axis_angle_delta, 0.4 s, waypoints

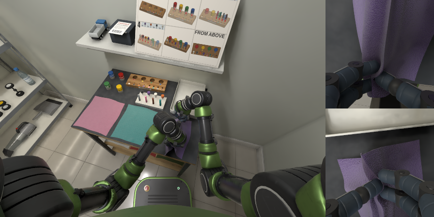R 489 -107 72, 0 0 -100, -30 -95 0, 0, tips 0 -5 141, 12 7 144, -12 6 144. L 330 -56 72, 2 9 -100, -30 -95 -9, 0, tips 0 3 140, 12 -9 144, -12 -8 144. Base. Head 0 57. Camera 102 -1 787, 54 0 -84, 0 -100 0

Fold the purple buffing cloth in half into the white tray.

right position: 0.1 0.1 0.8; rotation: 0.81 -0.58 0.01 2.7; thumb: 0.0 1.5 -0.8; index: 0.0 -1.4 -0.6; middle: 0.0 -1.4 -0.6
left position: 0.0 0.1 0.7; thumb: 0.0 -1.2 -0.6; index: 0.0 1.5 -0.7; middle: 0.0 1.3 -0.6
base: 0.0 0.0 0.0
